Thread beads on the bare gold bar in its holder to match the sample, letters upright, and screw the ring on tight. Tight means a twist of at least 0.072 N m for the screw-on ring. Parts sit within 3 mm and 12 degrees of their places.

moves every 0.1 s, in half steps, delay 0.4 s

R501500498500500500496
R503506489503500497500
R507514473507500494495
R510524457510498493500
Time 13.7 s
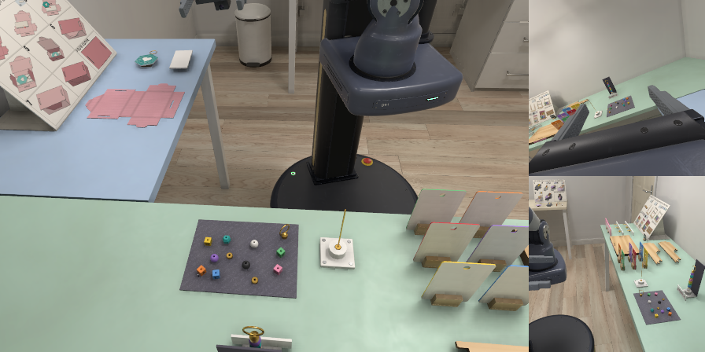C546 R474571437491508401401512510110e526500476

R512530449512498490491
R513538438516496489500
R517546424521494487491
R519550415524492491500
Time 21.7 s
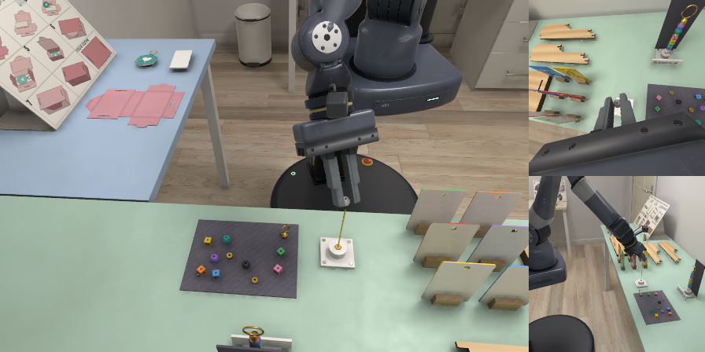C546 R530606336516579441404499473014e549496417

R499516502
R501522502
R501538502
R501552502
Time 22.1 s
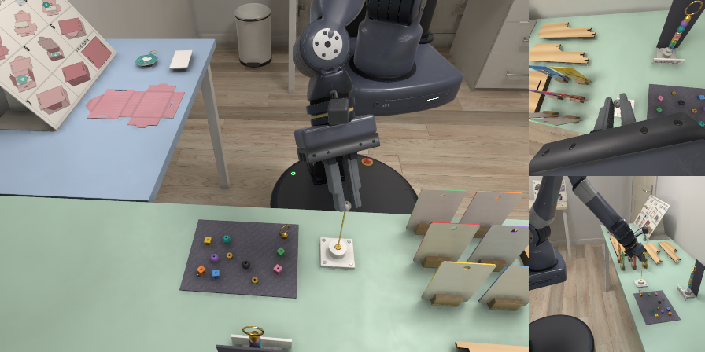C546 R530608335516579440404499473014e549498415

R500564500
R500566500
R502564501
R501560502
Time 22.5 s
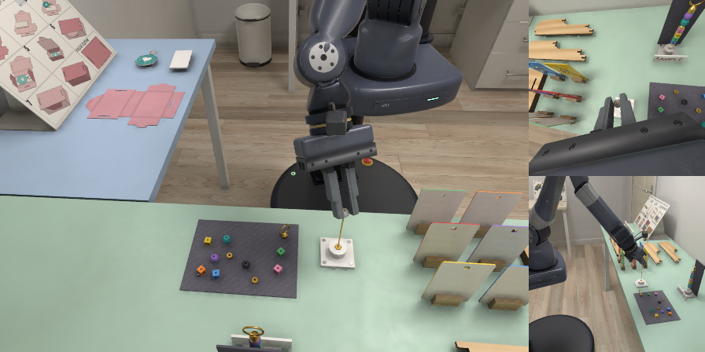C546 R530615335516579441404499473014e546501411

R501544502
R501526502498500501514
R501510502498500501511
hold
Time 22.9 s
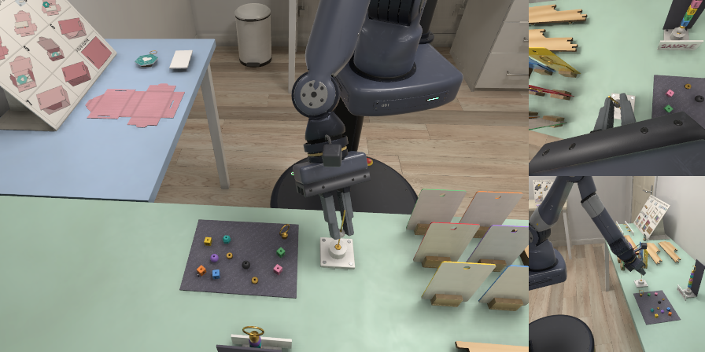C546 R530629335516579441404499473014e541510402

hold
hold
hold
R498492509
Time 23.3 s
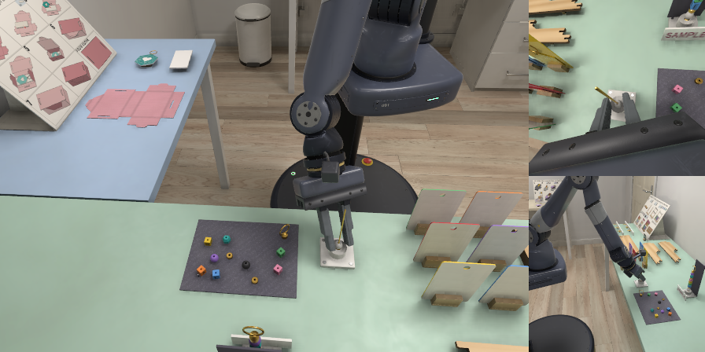C546 R530634335516578440404498473027e539512400

R494484516
R486476525500504500500
R477470528500508500500
R459478516501510498500
R441488497501514498500
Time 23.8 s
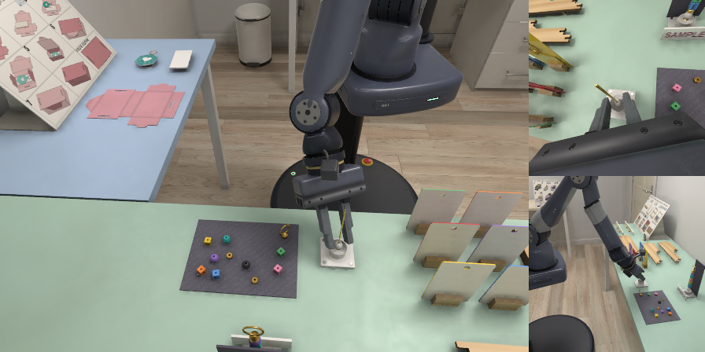C546 R529633336516579440404498473024e539512401

R423496479500516500500
R414498471500518500497
R410500464500518500500
R413500461500516500500
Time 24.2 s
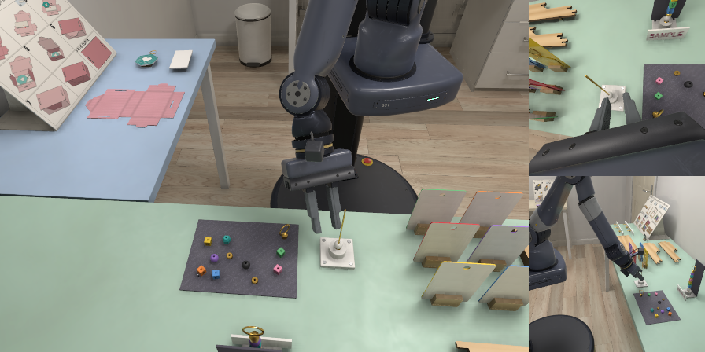C546 R522628340513579440402500479024e538508406

R424500462499514502500
R434502467499514502500
R455506476501510502500
R475508486501506502503
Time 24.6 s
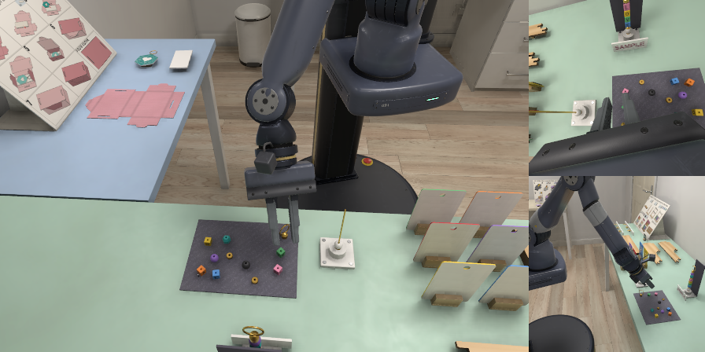C546 R502628332505579438400500493021e530514405

R490504495
R498500501500500500496
hold
hold
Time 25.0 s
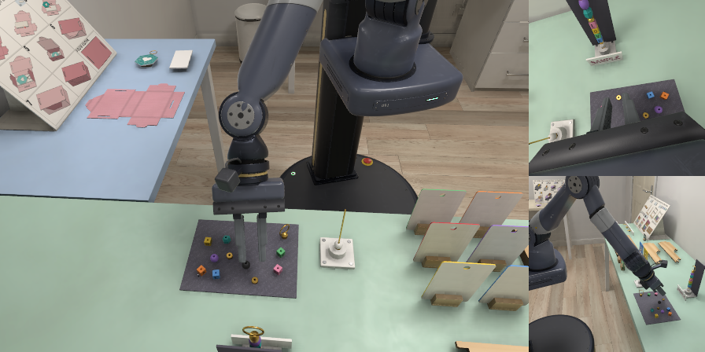C546 R491630327499579438400499500023e527518402

hold
hold
R504510493
R506520486
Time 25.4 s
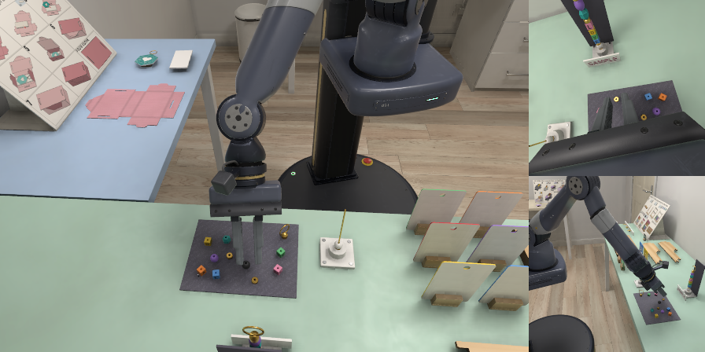C546 R491630327499579438400499500019e526519402

R509532481
R508536483
R505534490
R501524498
R501512502
hold
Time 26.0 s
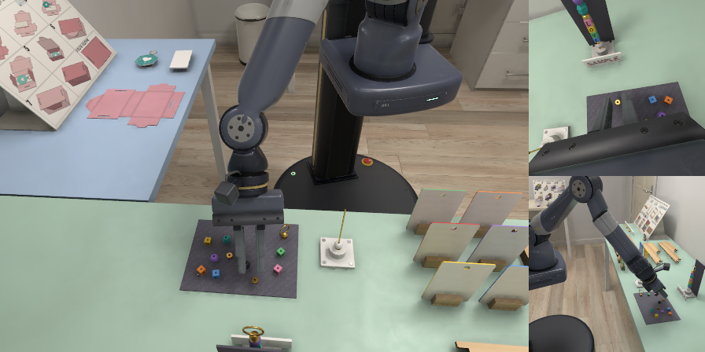C546 R492634324499579438400499500019e526522399

hold
R502498499500500500490
hold
hold
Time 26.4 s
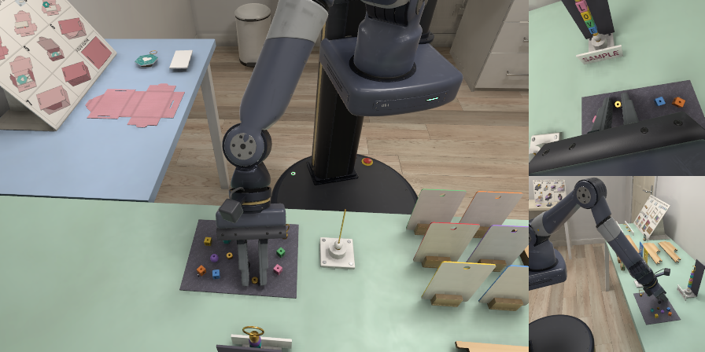C546 R492640322499579438400499500019e525526397

R501498502
hold
R501498502500500500497
hold
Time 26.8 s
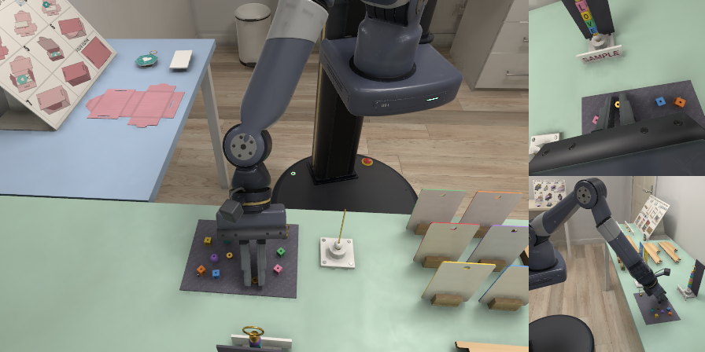C546 R492640322499579438400499500011e525526397

hold
R501488502
R503474503498500501500
R515456510498496501500
R530440518498492501500
R548432528500490500500
R560432534502488499500
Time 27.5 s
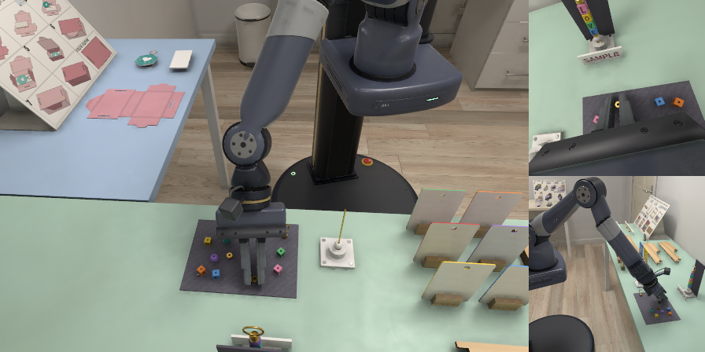C546 R492638322499579438400499500011e525526397

R565434537502486499500
R566436539500486500500
R568438538499486498500
R569442536499486498500
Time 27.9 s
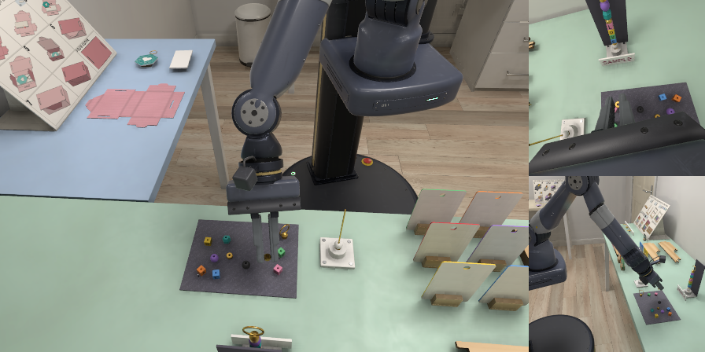C546 R502624328503578438400499493011e533512405

R565452531500484500500
R561462524500486500500
R548478513502490499500
R533490505502492499500
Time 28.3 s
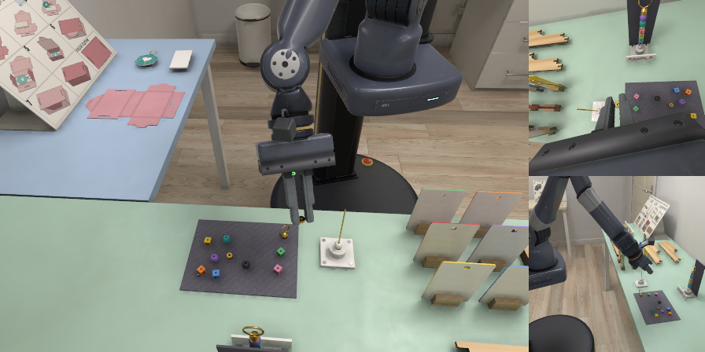C546 R515612335509578438401499484011e540503412

R515496502
hold
hold
R500500500
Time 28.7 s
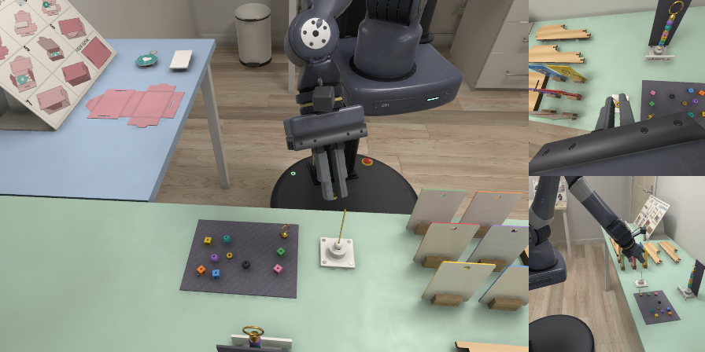C546 R527605339515579440403499475011e549495419

hold
hold
R499500498
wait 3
R503500497
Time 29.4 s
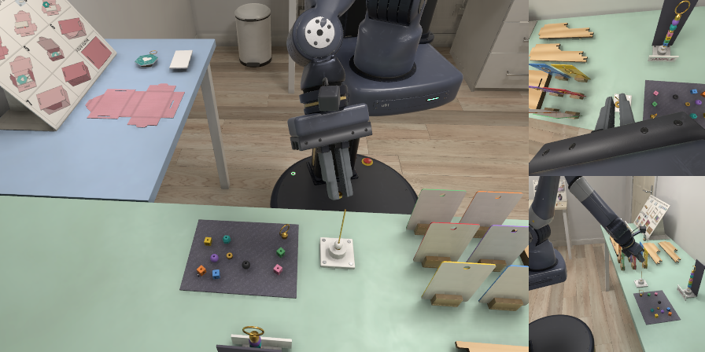C546 R528605339515579440403499474011e549495419

R508500491
R510500485
R510502485
R509506487
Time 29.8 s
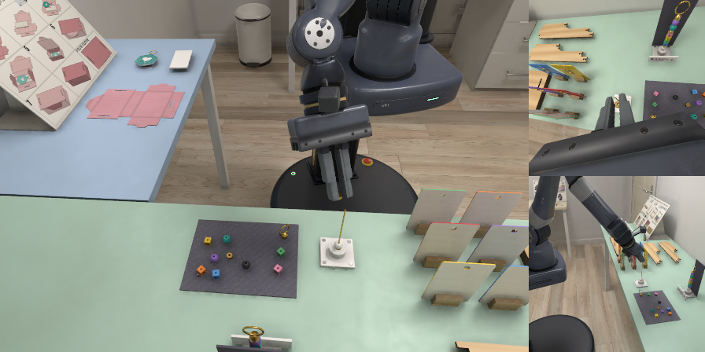C546 R528605339515579440403499474011e549496419

R506506492
R503506497
R500508500
R500510500
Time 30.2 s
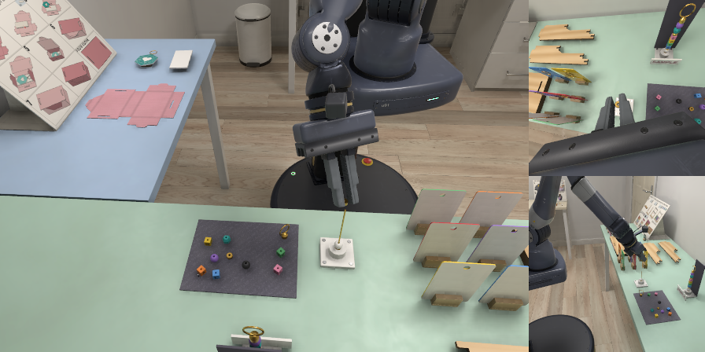C546 R530606335515579440403499474011e550496417

R500512500
R501518502
R501528502
R501546502
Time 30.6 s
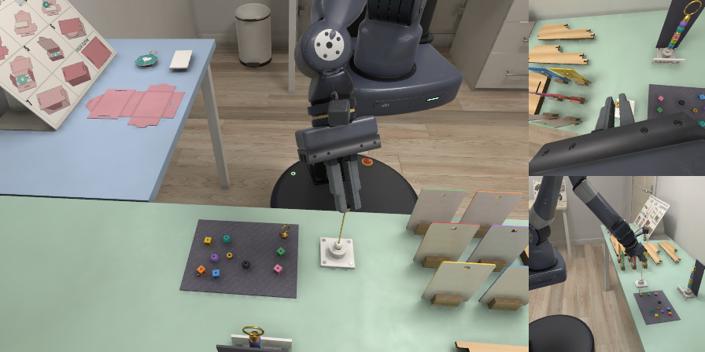C546 R530608335515579440403499474011e549497415

R501566502
R501572502
R501570502
R498554501
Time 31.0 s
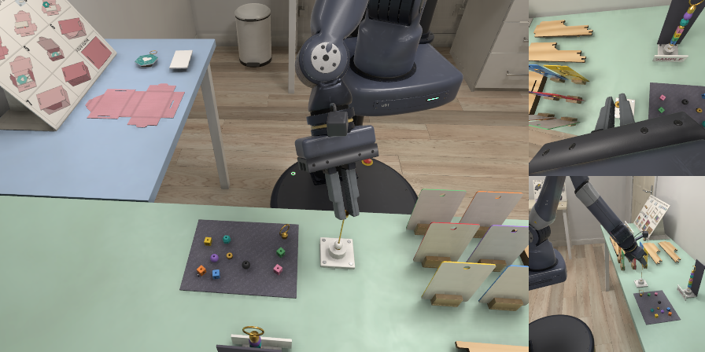C546 R530615335515579440403499474011e547500411

R500534500500500500510
R501516502
hold
hold
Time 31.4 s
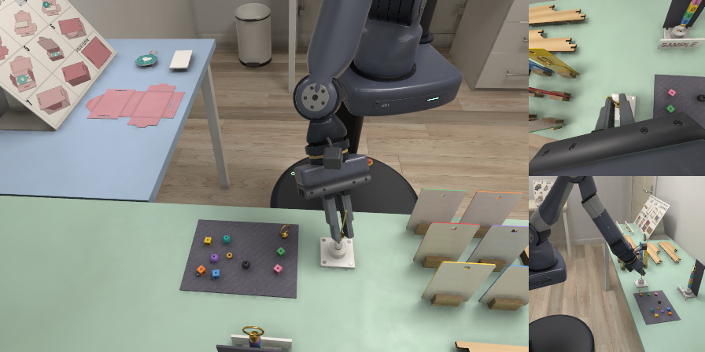C546 R530629335515579440403499474011e541509403

hold
hold
hold
hold
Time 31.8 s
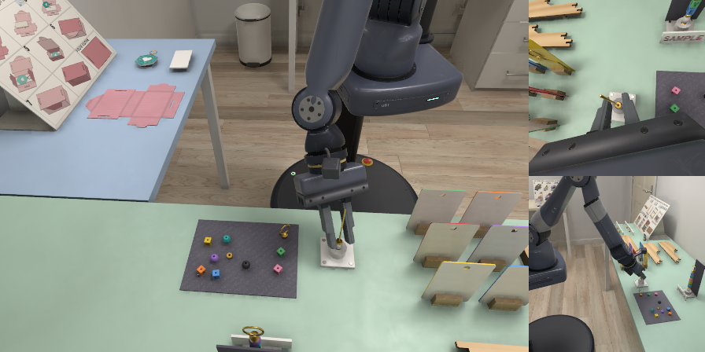C546 R530632335515579440403499474021e541510401

R501498502
hold
R501498502
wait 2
R498490509
R493482519
R485474527498502501500
R473472529498504499500
R450480515499506498500
R428494496501506496500
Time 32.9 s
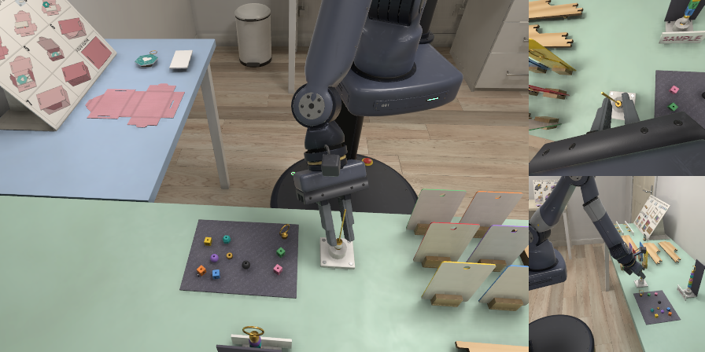C546 R530630336515579441403499474021e541509402

R414504484501506496500
R404504478501504498500
R401504477504502499500
R400504477504502501503
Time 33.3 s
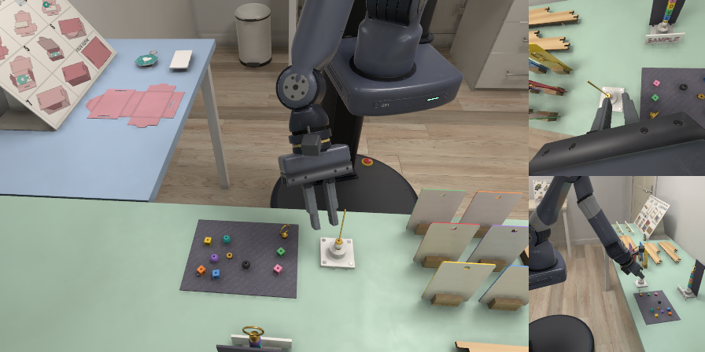C546 R519626340514578439403501478021e536507408

R402504479505504503500
R402506479508504506496
R411506480508502506500
R422508481508502506500
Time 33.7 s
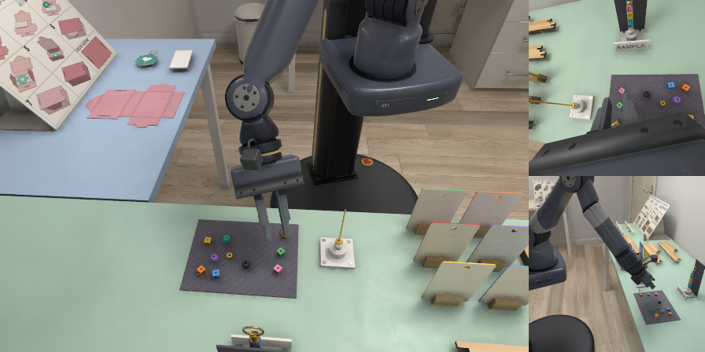C546 R498627335514579441402503480024e526515407

R447510489506502507500
R469510493506500505500
R487504498
hold
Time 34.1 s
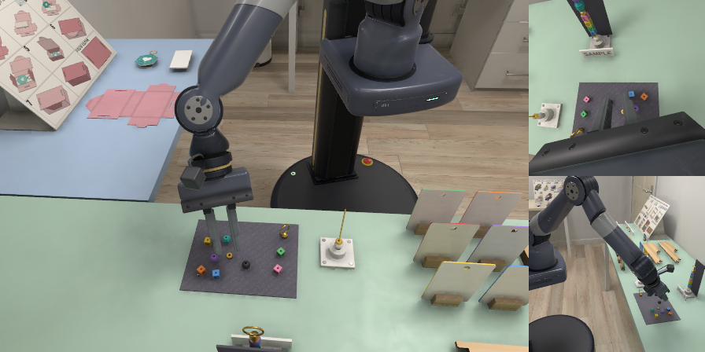C546 R480628331511583445402501482020e520522405

hold
hold
hold
hold
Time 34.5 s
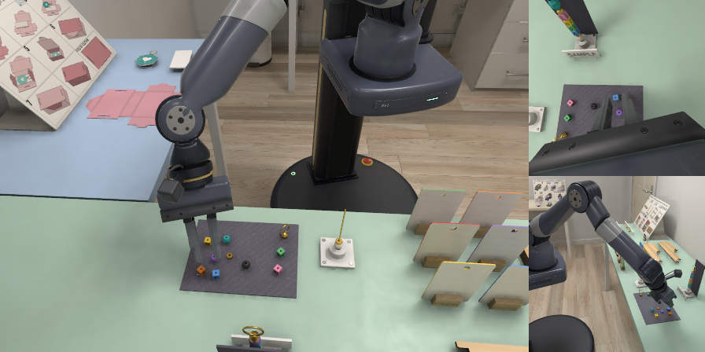C546 R474630329509585448402499482020e517527404

hold
R502498499
hold
R502498501
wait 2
R505508494
R509520489
R512532484
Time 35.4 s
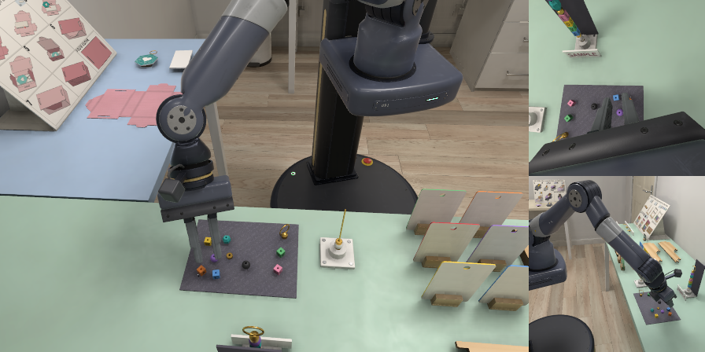C546 R474630329509585448402499482020e517527404

R510536485
R507534489
R504524499
R501512502
R501502502
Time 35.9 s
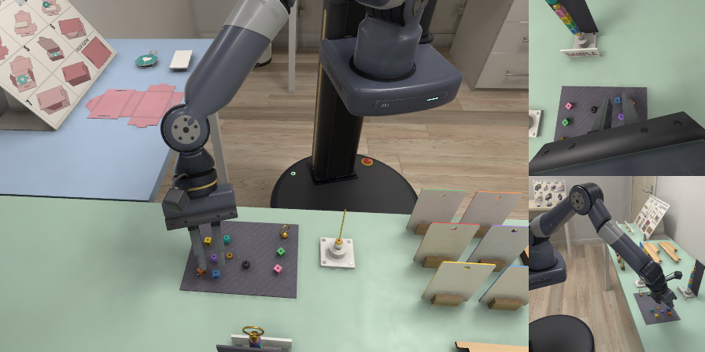C546 R475635326509585448402499482020e516532400

hold
R502496501500500500489
hold
hold
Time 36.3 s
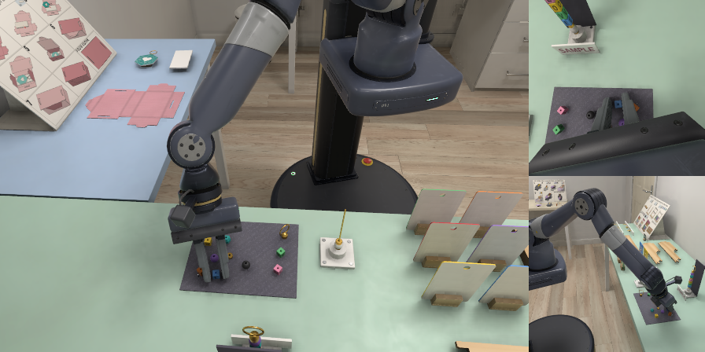C546 R476640325509585448402499482020e516534399

hold
hold
R500500500500500500497
hold
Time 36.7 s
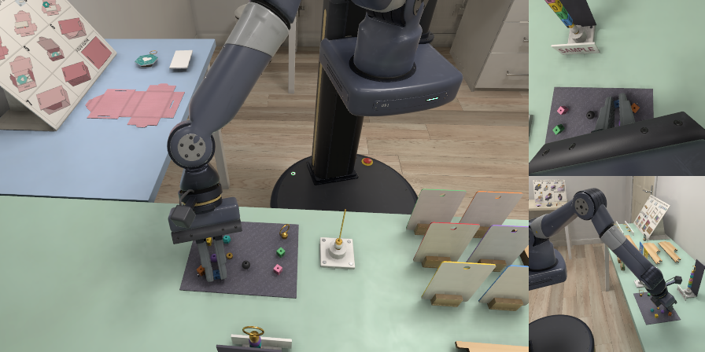C546 R476640325509585448402499482012e516534399

R501498502
hold
R501496502
R500486500498502501500
R504474501
R521458508501508502500
R540446515504514501500
R561440522506518498500
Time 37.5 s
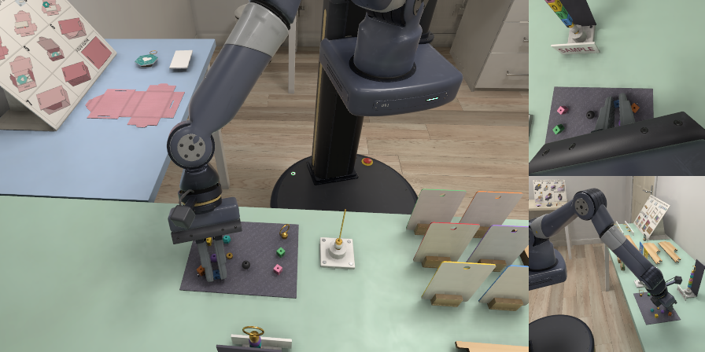C546 R476639325509585448402499482011e516533400

R576444525506518498500
R584446530504518499500
R584448530504516499500
R584450530502514499500
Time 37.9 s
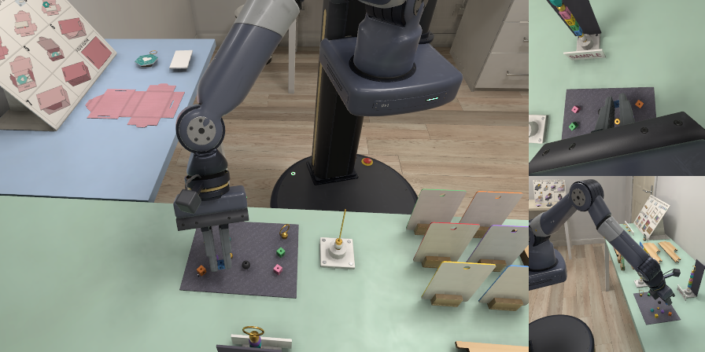C546 R480631327505585448401499488011e521525402

R586452529500512500500
R586452529498510501500
R583452528496510501500
R579460520496508501500
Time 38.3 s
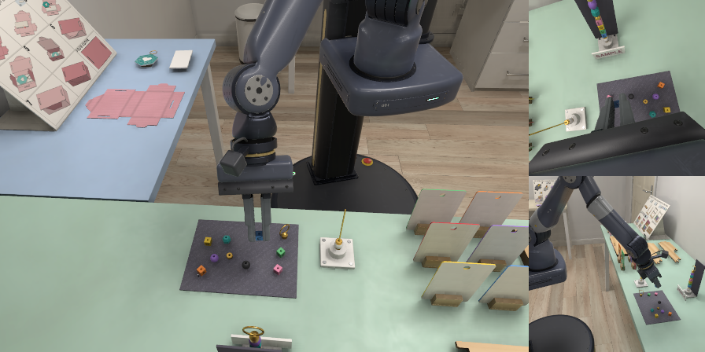C546 R498620333499587450400500501011e535509407

R574468511496504501500
R554480501498500499500
R534490496498498499500
R516498497
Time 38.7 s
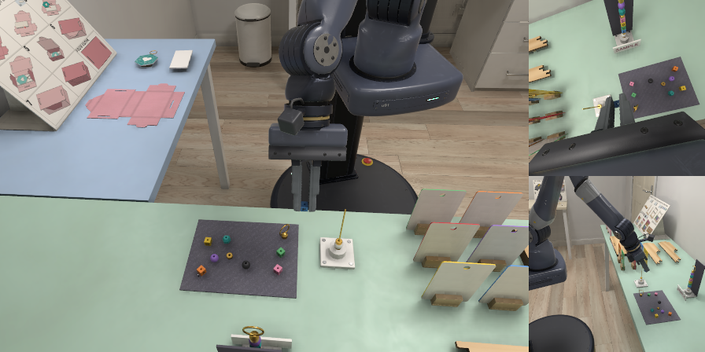C546 R516609339494586449401499510011e549497416

R504498501500498500500
R500498500
hold
hold
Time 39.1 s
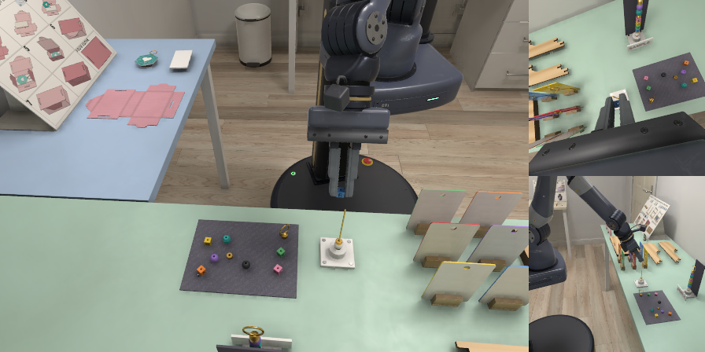C546 R528605340493584447401499512011e557493421

R501500496
R501502489
R502502485
R503502482
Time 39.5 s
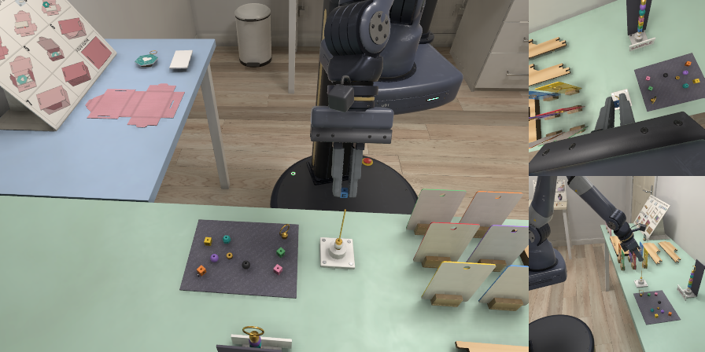C546 R529605339494584447401499511011e557493421

R504504486
R502506491
R499506496
R500508500
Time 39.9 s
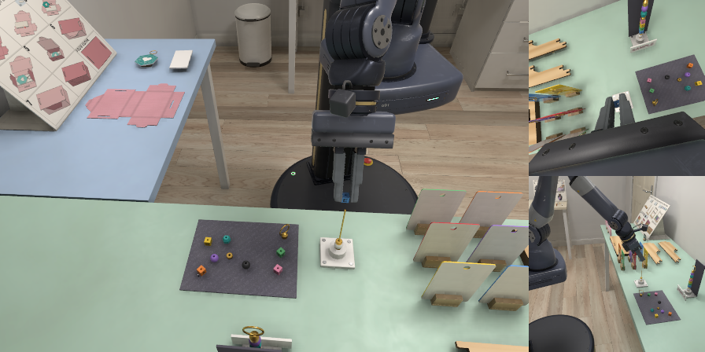C546 R529605336494584447401499511011e557494419

R501510502
R501512502
R501520502
R500528500
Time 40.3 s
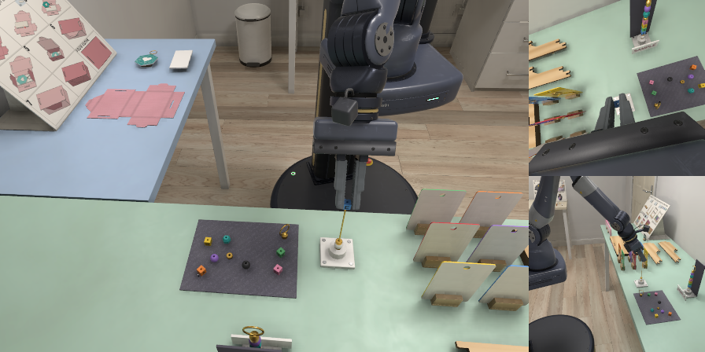C546 R529607335494584447401499511011e556495417

R500546500
R501564502
R499570502
R499566502
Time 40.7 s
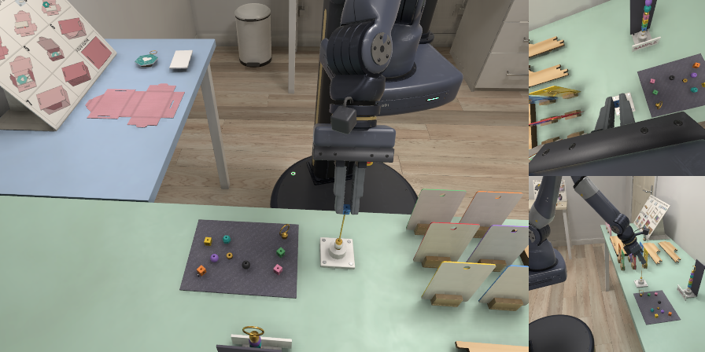C546 R529610335494584447401499511011e555496415

R501548502
R501528502500500500509
R501510502
hold
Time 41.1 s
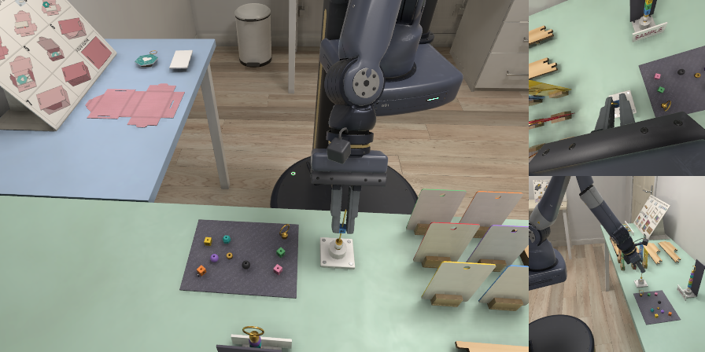C546 R529626335494585447401499511011e551504405

hold
hold
hold
R500488508
